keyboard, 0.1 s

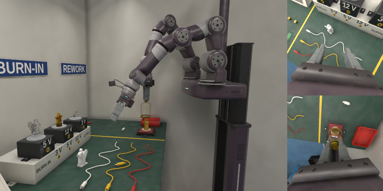R 18 170 1178, 0 100 1, -22 0 97, 26. L -135 217 862, -47 83 -30, -20 23 95, 61. Camera 393, 0 13 99, 100 -1 0

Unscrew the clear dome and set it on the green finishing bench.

R> a20 r6 s4 x26 L> a6 f4 s5 q4 j1
